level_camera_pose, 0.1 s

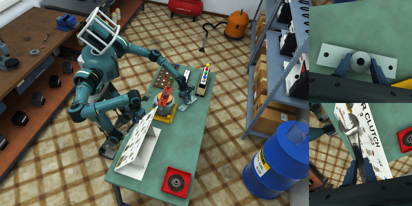R -68 1049 762, 0 100 0, 86 0 -50, 17. L 337 1361 1194, 36 87 -33, -69 1 -73, 46. Base. Camera 2150, 3 76 65, 100 -4 0
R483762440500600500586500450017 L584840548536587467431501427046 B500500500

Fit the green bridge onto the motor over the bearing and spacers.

R483762440500600500586500450000 L584836548536587467431501427036
